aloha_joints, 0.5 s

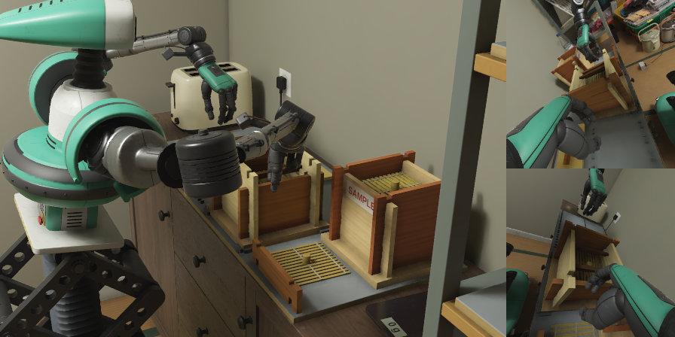R joints -24 107 36 123 127 -51 -28, 410 -184 185, -10 8 -99, 46 89 2, 32, tips 15 24 124, 24 71 125, 6 71 125, -10 40 66, -22 39 59. L joints 95 71 -69 123 109 -70 -16, 414 152 227, -1 0 -100, -37 93 0, 27, tips 15 -26 125, 24 -67 126, 6 -68 126, -10 -40 66, -21 -39 59. Torso joints 216. Base. Camera -234 -1419 842, 39 82 -41, 90 -43 0
[1.652, 1.239, -1.197, 2.145, 1.897, -1.217, -0.282, 0.28, 0.015, -0.026, 0.125, 0.024, -0.067, 0.126, 0.006, -0.068, 0.126, -0.010, -0.040, 0.066, -0.021, -0.039, 0.059, -0.417, 1.872, 0.622, 2.142, 2.209, -0.889, -0.487, 0.33, 0.015, 0.024, 0.124, 0.024, 0.071, 0.125, 0.006, 0.071, 0.125, -0.010, 0.040, 0.066, -0.022, 0.039, 0.059, 0.216, 0.000, 0.000, 0.000]

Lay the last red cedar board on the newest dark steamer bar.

[1.654, 1.238, -1.196, 2.144, 1.897, -1.220, -0.281, 0.28, 0.015, -0.025, 0.125, 0.023, -0.067, 0.126, 0.006, -0.068, 0.125, -0.010, -0.040, 0.066, -0.021, -0.039, 0.059, -0.165, 1.401, 0.475, 2.273, 1.782, -1.171, -0.051, 0.33, 0.015, 0.024, 0.124, 0.024, 0.071, 0.125, 0.006, 0.071, 0.125, -0.010, 0.040, 0.065, -0.021, 0.039, 0.059, 0.215, 0.000, 0.000, 0.000]
